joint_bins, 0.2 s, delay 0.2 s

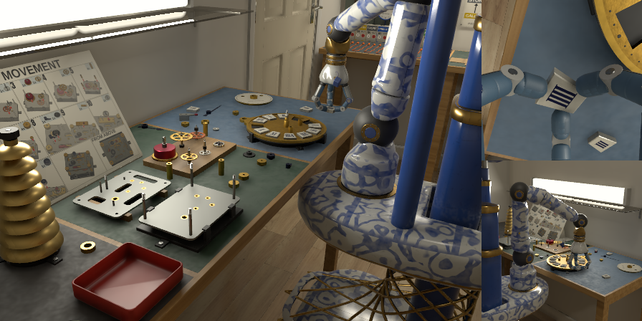R joints 1 -12 -44 129 -9 59 -32, 246 -219 832, 1 -1 -100, 99 -12 1, 29, tips 0 -22 131, 20 10 132, -20 11 132. Torso joints 320. Base. Camera -137 1118 1269, 42 -81 -41, -88 -47 2

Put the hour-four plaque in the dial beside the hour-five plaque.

110 123 129 131 125 129 86 26 128 128 128 128 128 128 128 128 128 128 128 128 128
